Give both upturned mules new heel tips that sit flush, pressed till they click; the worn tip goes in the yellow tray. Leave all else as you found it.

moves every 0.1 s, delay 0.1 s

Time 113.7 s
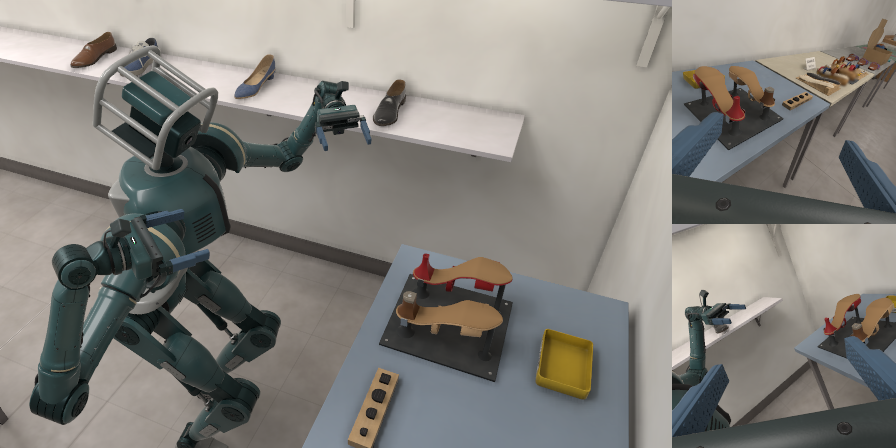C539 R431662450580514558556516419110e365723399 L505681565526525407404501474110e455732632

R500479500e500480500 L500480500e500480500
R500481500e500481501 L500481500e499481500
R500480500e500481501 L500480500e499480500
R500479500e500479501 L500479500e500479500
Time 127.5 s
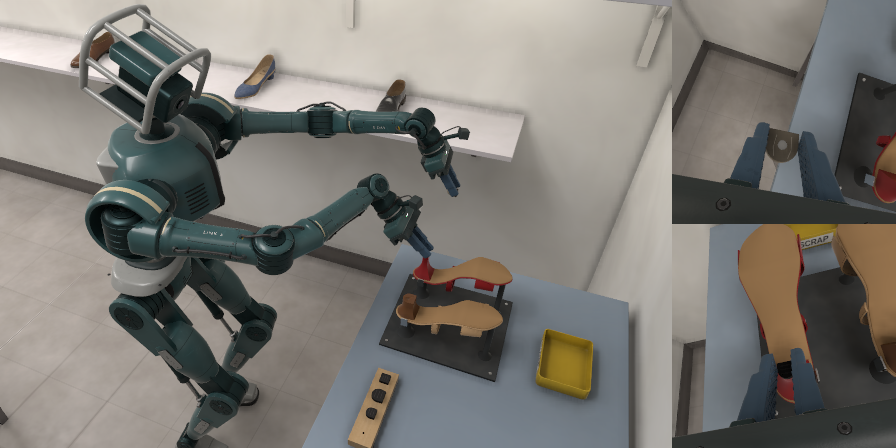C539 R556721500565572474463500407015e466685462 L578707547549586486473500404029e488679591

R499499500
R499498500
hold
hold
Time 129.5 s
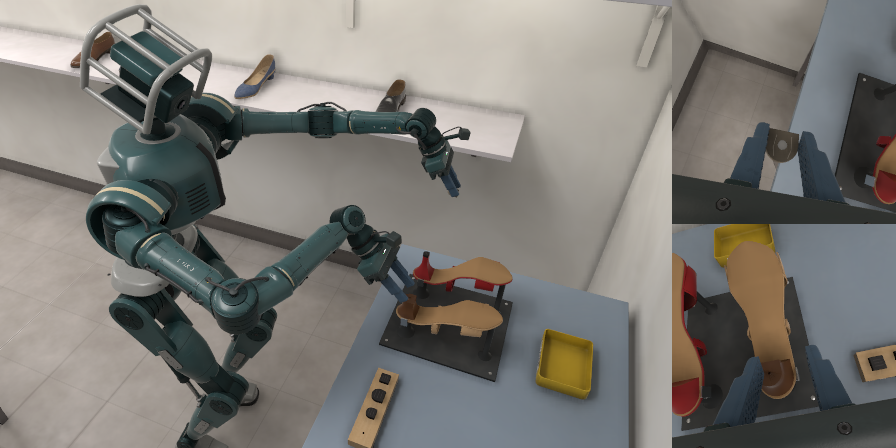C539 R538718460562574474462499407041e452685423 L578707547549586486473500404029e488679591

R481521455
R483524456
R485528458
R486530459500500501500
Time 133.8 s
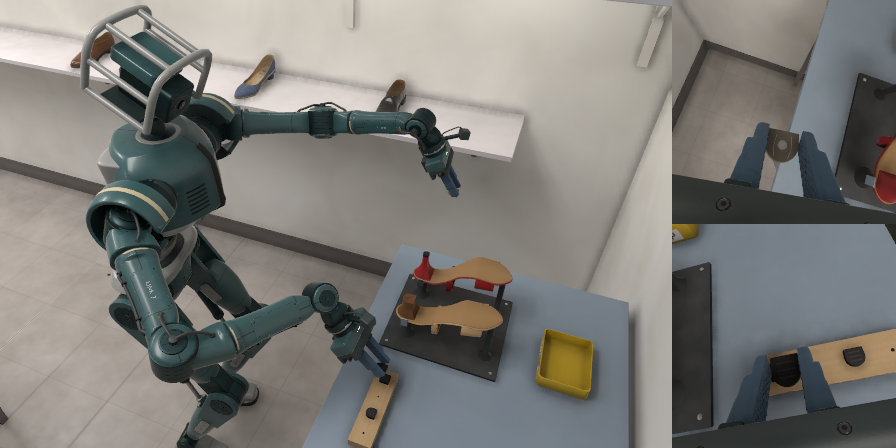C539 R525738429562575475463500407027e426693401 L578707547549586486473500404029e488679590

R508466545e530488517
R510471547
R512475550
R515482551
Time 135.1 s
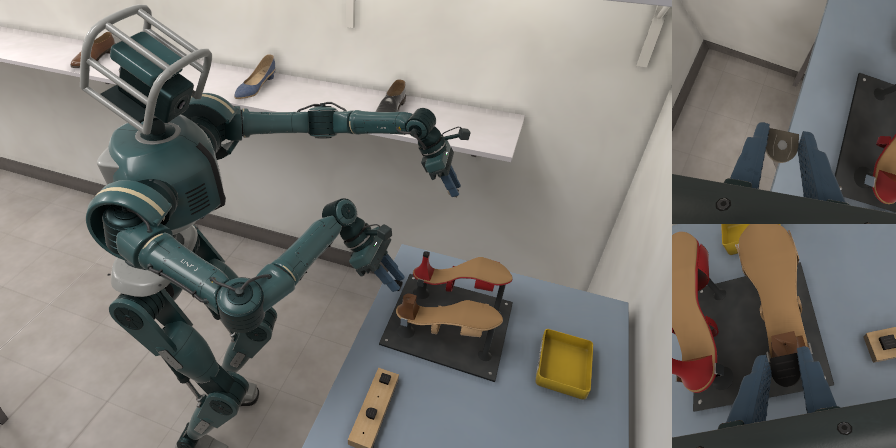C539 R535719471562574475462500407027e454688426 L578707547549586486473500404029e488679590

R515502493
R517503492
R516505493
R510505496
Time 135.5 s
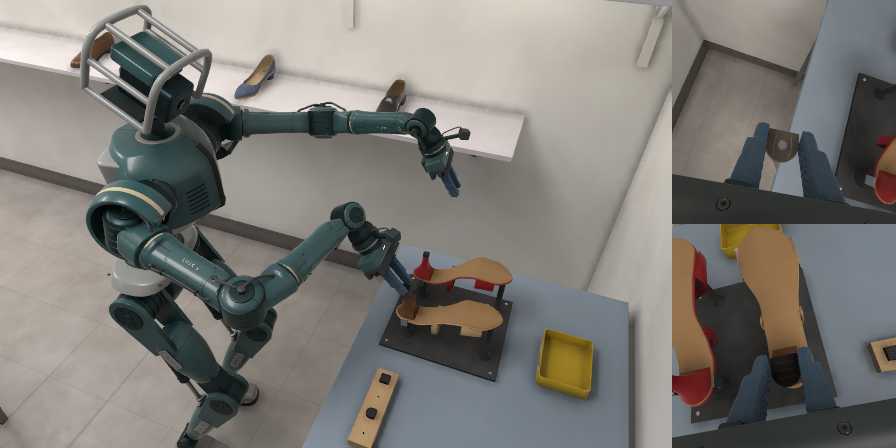C539 R539720469562574475462500407027e455688427 L578707547549586486473500404029e488679591

R504505499
R502505500
R502505500
R501506500
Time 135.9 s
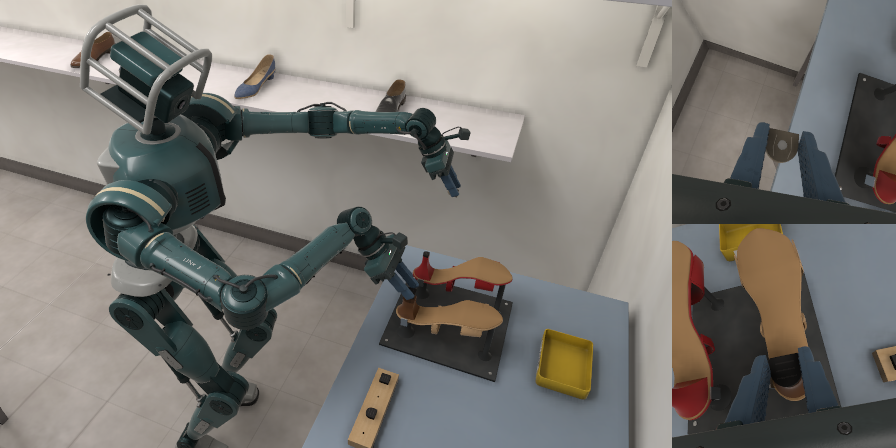C539 R543722467562574475463500407028e455688428 L578707547549586486473500404029e488679591

R500507500
R500508500
hold
hold
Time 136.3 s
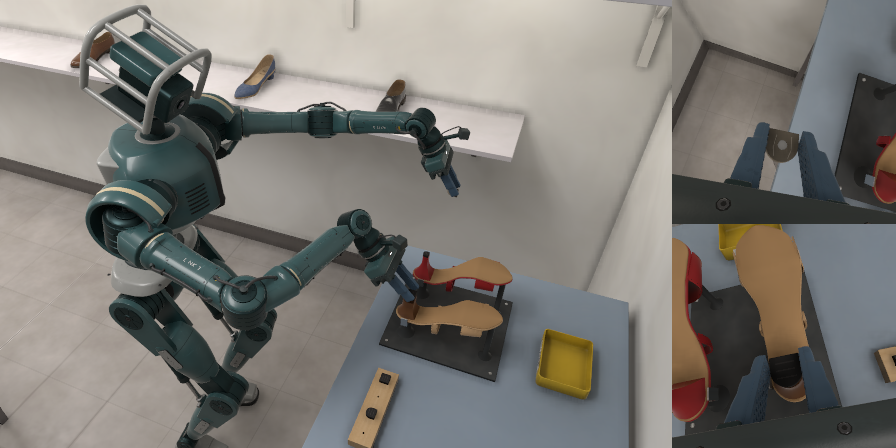C539 R543724467562574475463500407029e455689428 L578707547549586486473500404029e488679590

hold
R500506500
R500510500
R500513500
R500515500
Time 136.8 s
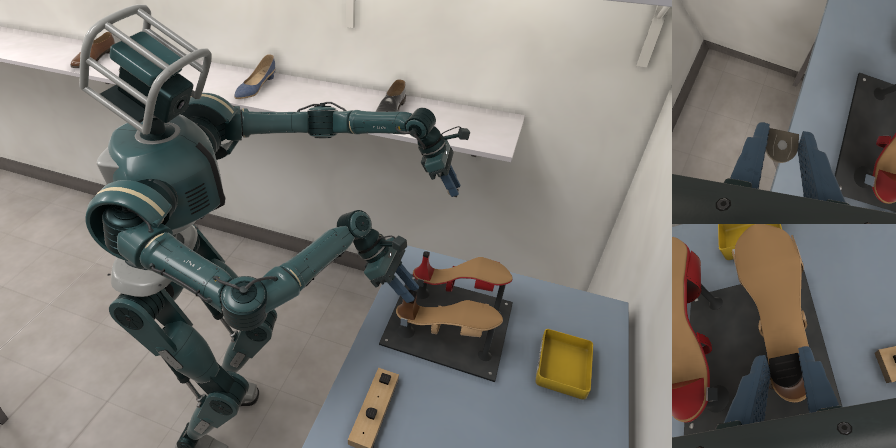C539 R543724467563574475462500407029e455690428 L578707547549586486473500404029e488679591

R501515500
hold
hold
hold
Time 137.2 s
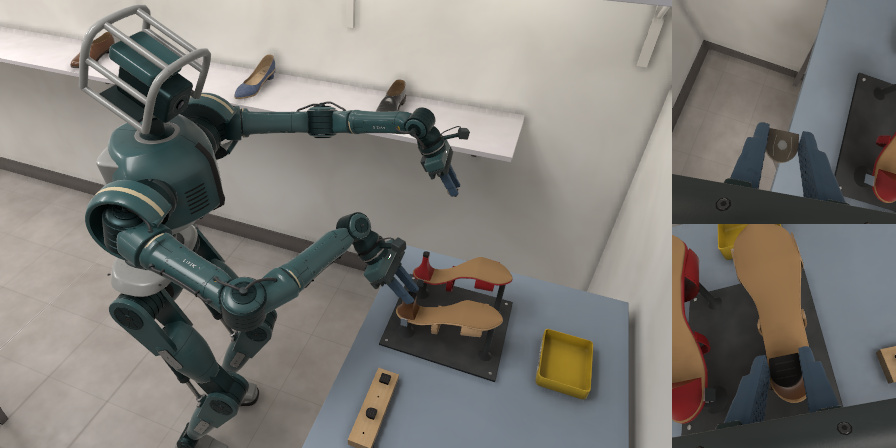C539 R543726467563573474462500407029e455690428 L578707547549586486473500404029e488679591

R500508500
R500504500
R500501500
R500498500
hold
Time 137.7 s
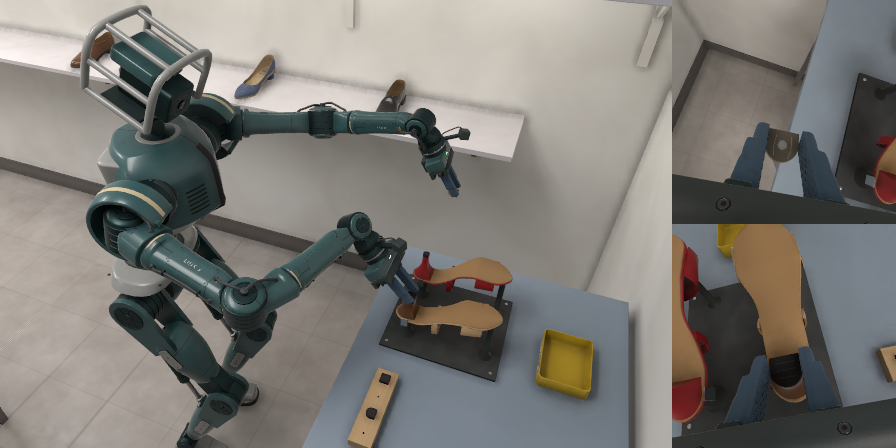C539 R543726467563574475462500407029e455690428 L578707547549586486473500404029e488679591

hold
R499498500500500500513
hold
hold
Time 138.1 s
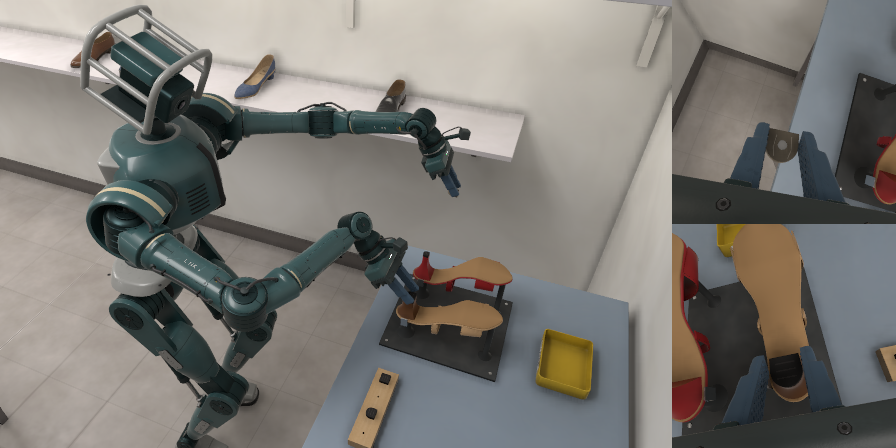C539 R543725467562574475463500407036e455690428 L578707547549586486473500404029e488679591

R500500500
R500494499
R498482499
R490471494500500500528 L500500500
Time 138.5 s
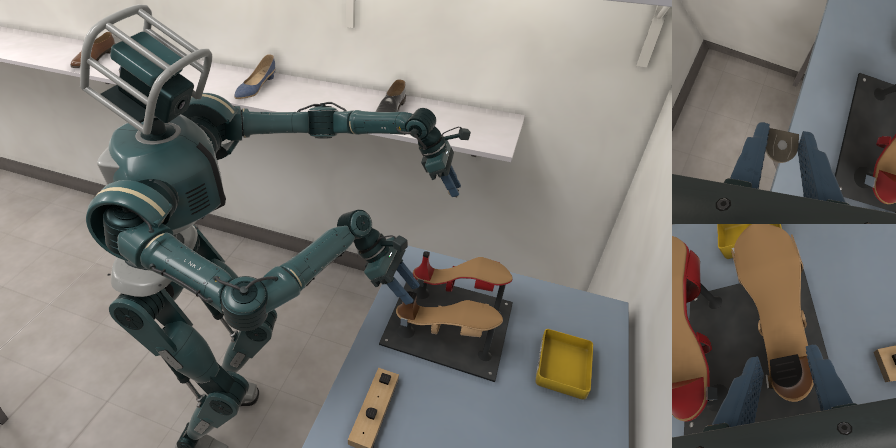C539 R543723467562574475462500407042e455689428 L578707547549586486473500404029e488679590

R477467486e488484478
R468467479e481482470
R463468475e476485468
R462470475
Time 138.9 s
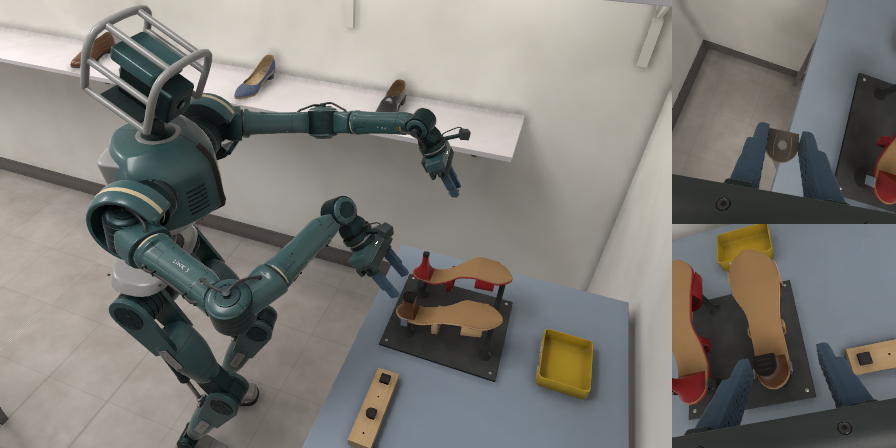C539 R532709460562574475463500407065e450683420 L578707547549586486473500404029e488679590

R462470476
R466474479
R475480484
R485488490
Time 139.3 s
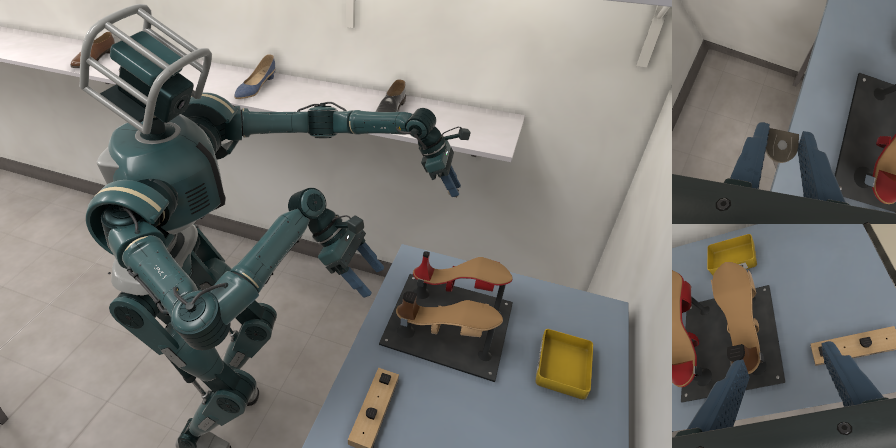C539 R518697451563574475463501407070e440678408 L578707547549586486473500404029e488679590

R494496496
hold
hold
R500500500 B502500498
B511499491
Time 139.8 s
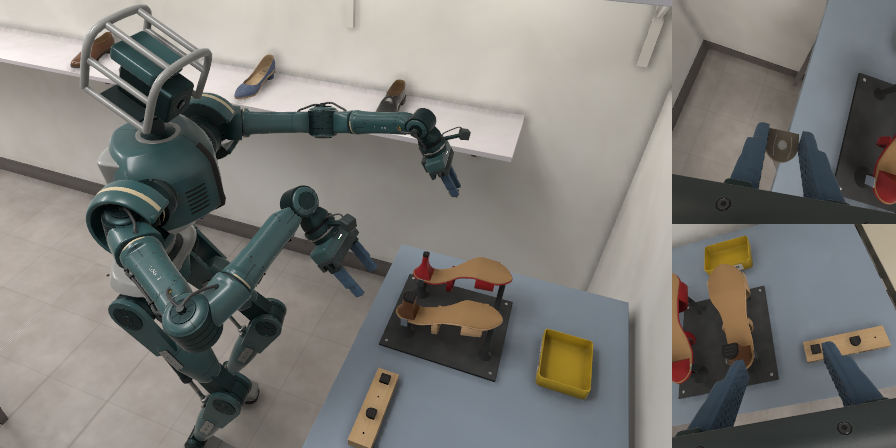C539 R515695449562574475463500407070e437677406 L578707547549586486473500404029e488679590

B524497481
B537495471
B547493463
B555491456
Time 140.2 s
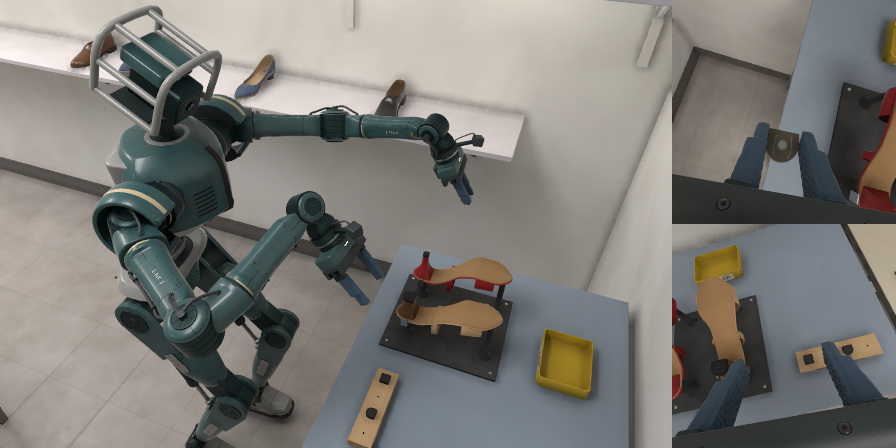C539 R519695440561574472458500409070e439677401 L587707535549586483468500405029e499679583

B560490452
R500501499 B563490449
B564489448
B562490450
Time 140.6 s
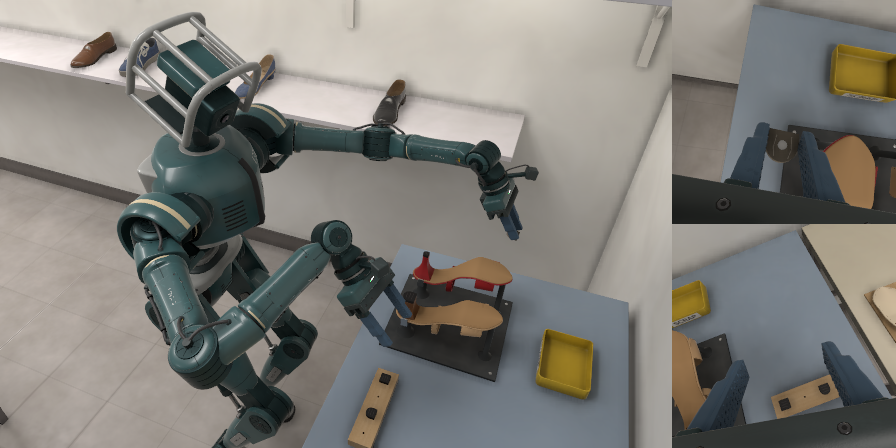C539 R530695413556574464446500416070e445677385 L611707497546586477455500411029e530679557

B557491454
B550492459
B541494467
B529496476
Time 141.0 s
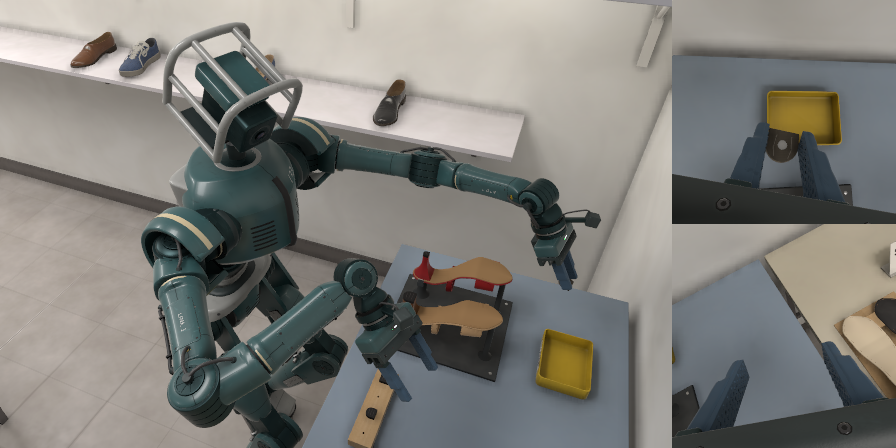C539 R536695385550575456434500424070e448677369 L628708457542586471443500418029e556679528

B517498486
hold
hold
hold
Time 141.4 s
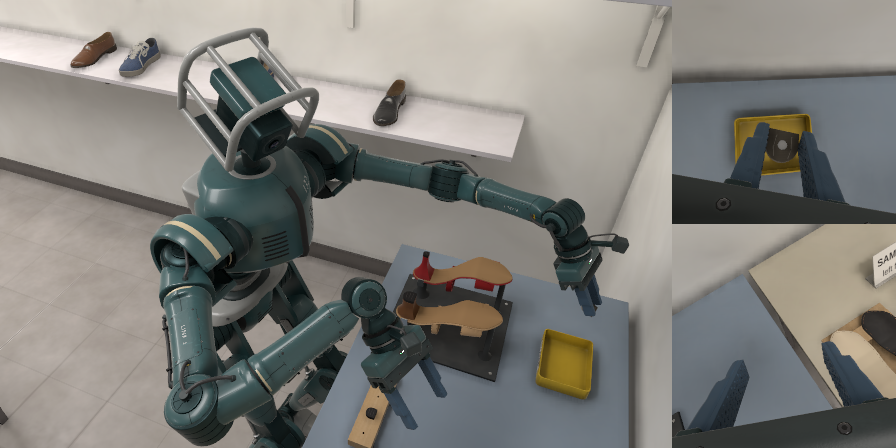C539 R538695375548575454431500428070e449677364 L633708442540586469439500421029e564679517

hold
hold
hold
hold
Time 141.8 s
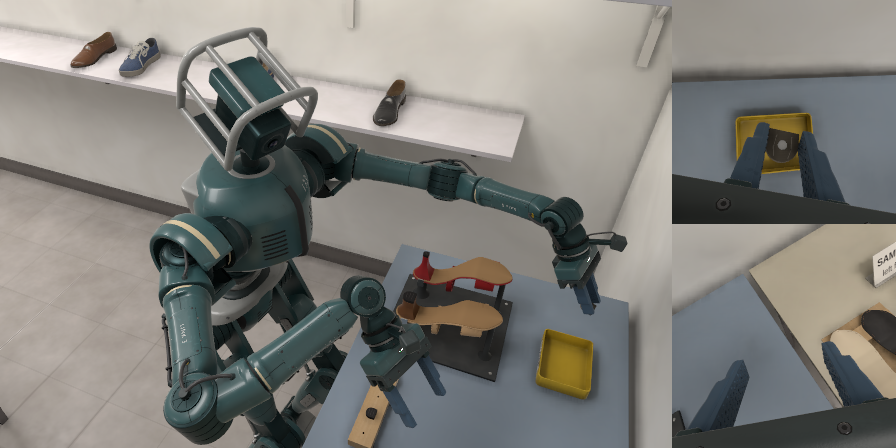C539 R537695375548574454431500428070e449677364 L632707443541586469439500421029e564679517

L498511497
L497524495
L498538495
L499546497
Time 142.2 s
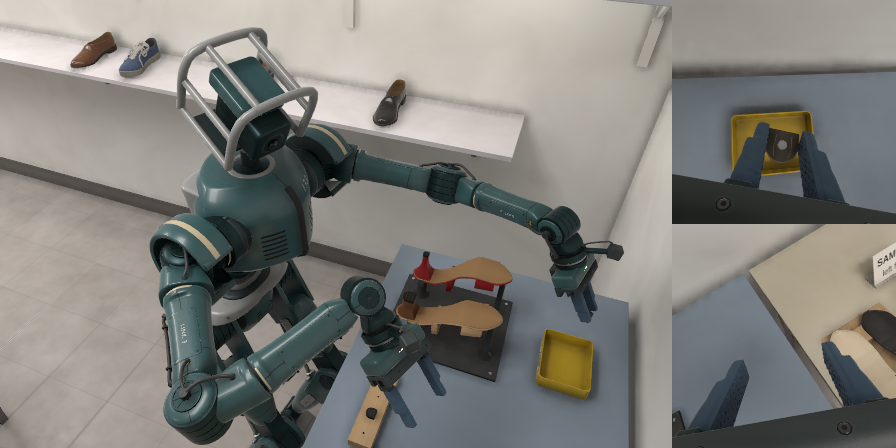C539 R537695375548574454431500428070e449677364 L632714442541586469439500421029e564682517

L499552499
L499552500
L499550500
L500548500
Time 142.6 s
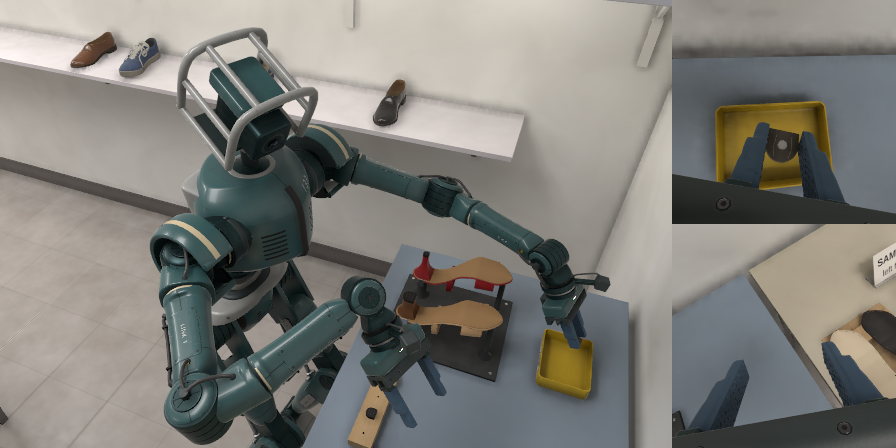C539 R537695375548574454431500428070e449677364 L631736441541586469439500421029e562691517

L500539501
L500528501
L499519500
L500514500
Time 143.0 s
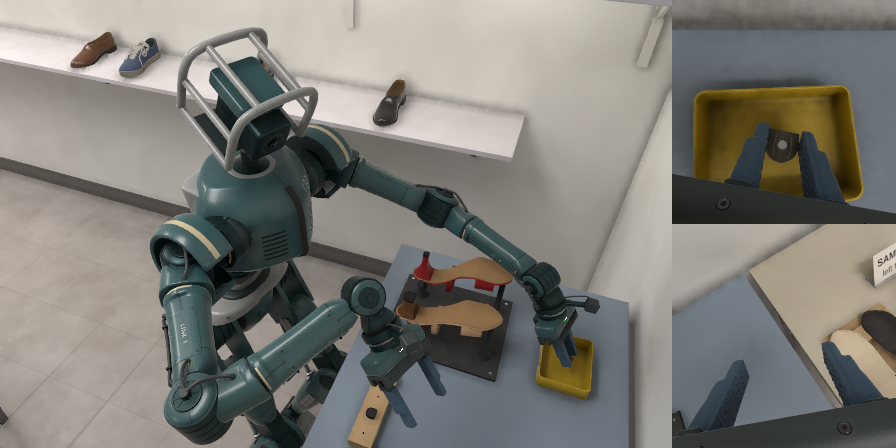C539 R537695375548574454431500428070e449677364 L631751441541586469439500421029e560698515

hold
L500502500
hold
hold
L500502500500500500513
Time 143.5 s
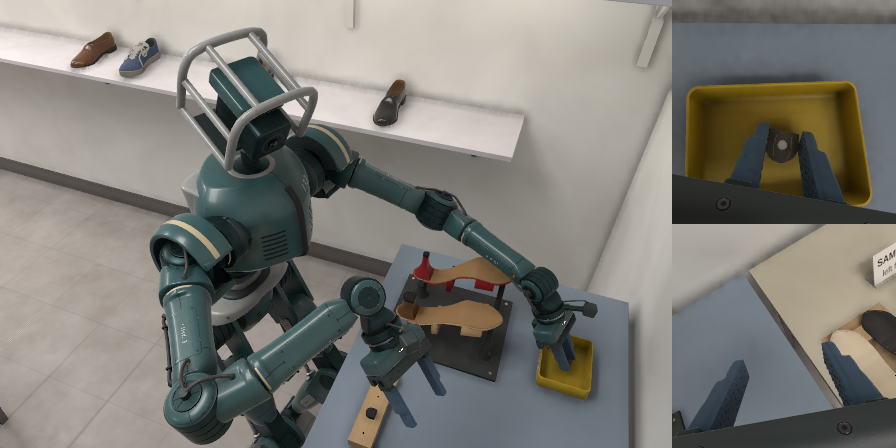C539 R537695375548574454431500428070e449677364 L632753441541586469439500421029e559699515

hold
L500500500
hold
L500493500
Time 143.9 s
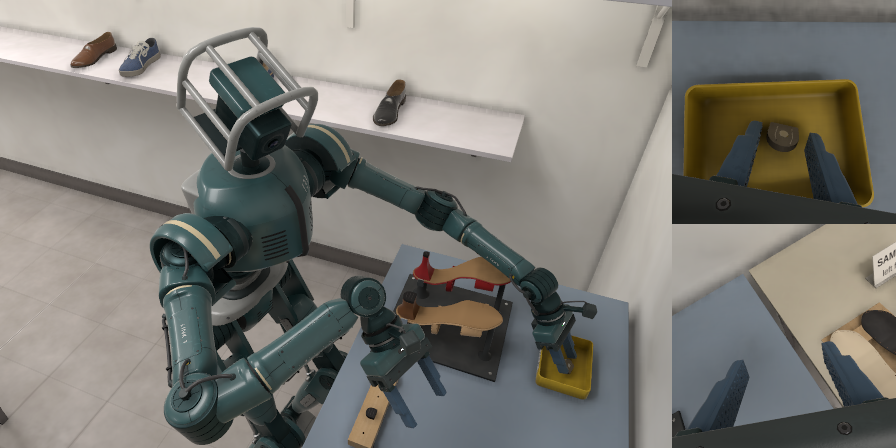C539 R537695375548574454431500428070e449677364 L631754441541586469439500421042e559700515

L500483500
L500470500500500500528
L501459500
L501451499
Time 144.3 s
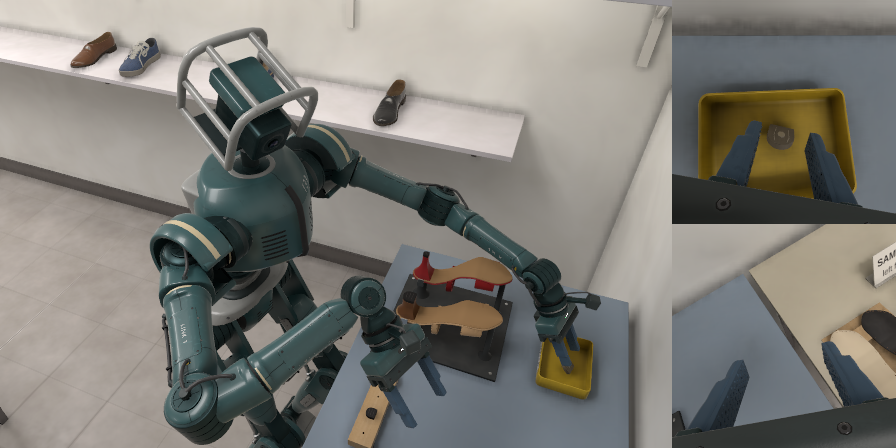C539 R537695375548574454431500428070e449677364 L631747442541586469439500421042e561697516

L500450500
L499450501
L498451502
L492455506
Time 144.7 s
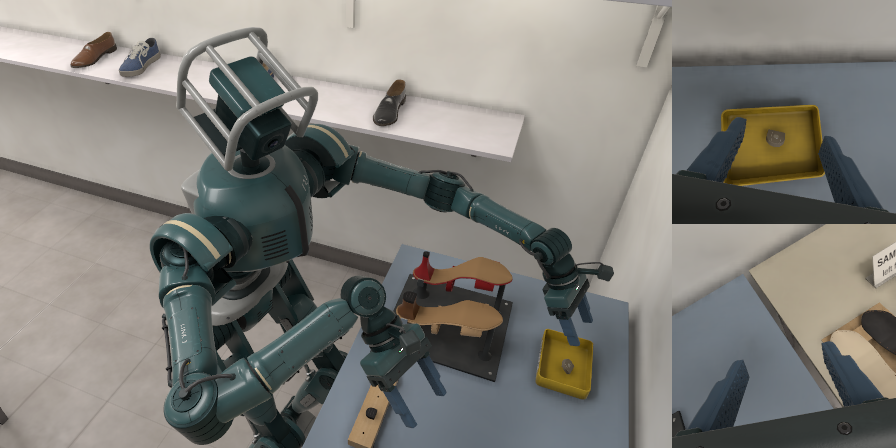C539 R537695375548574454431500428070e449677364 L631726442541586469439500421070e563688518

L481462512
L476473515
L479484514
L487494509
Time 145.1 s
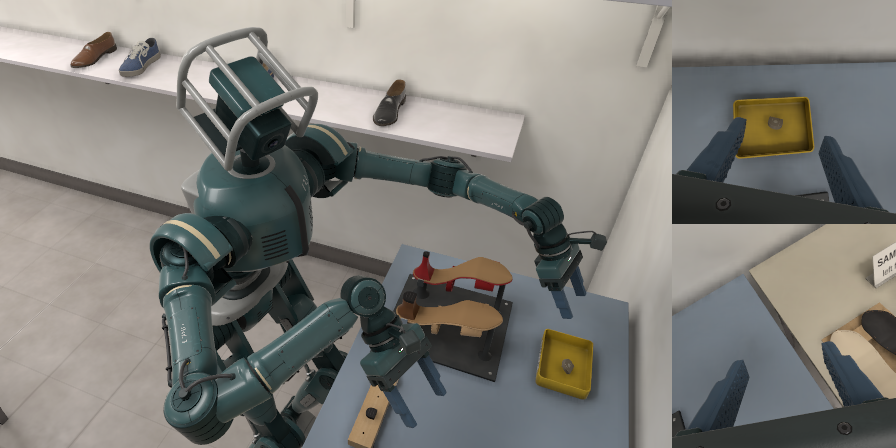C539 R537695375548574454431500428070e449677364 L623708447541585469439500421070e565683526

L494499504
hold
hold
hold
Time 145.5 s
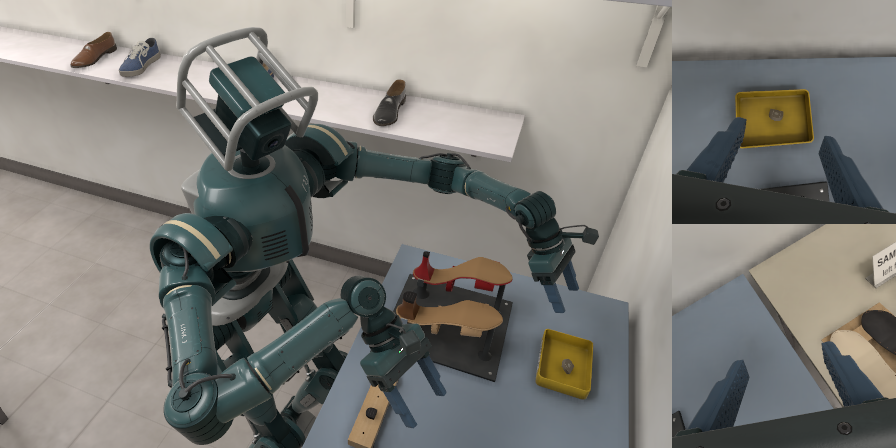C539 R537695375548574454431500428070e449677364 L621707448541586469439500421070e566683530

hold
hold
hold
hold
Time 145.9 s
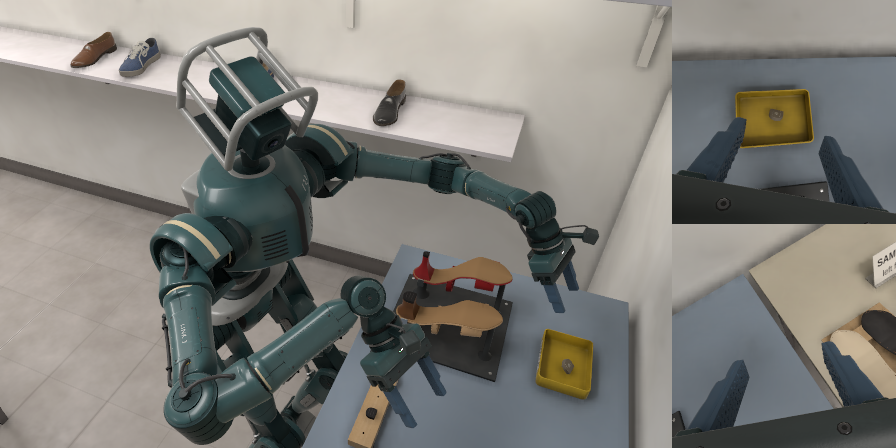C539 R537695375548574454431500428070e449677364 L621707448541586469439500421070e566683529

hold
hold
hold
hold
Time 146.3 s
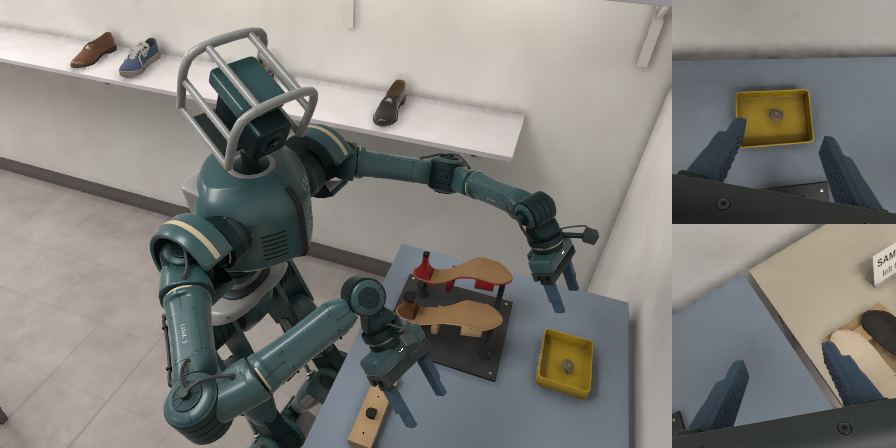C539 R537695375548574454431500428070e449677364 L621707448541586469439500421070e566683529

done
